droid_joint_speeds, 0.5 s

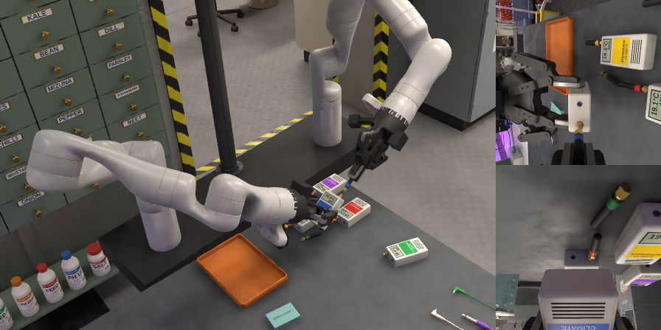R joints -49 55 -75 103 -2 44 82, 487 -138 97, -1 82 -58, -100 0 1, 44. L joints 23 27 14 98 -71 67 -153, 500 -31 152, 0 -83 -56, 0 56 -83, 8. Camera 1182 -837 971, -65 47 -60, 65 76 -10

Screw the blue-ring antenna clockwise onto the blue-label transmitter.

[0.00, 0.00, 0.00, 0.00, 0.00, 0.00, 0.00, 0.60, 0.03, 0.01, -0.01, 0.01, -0.01, -0.05, 0.01, 1.00]
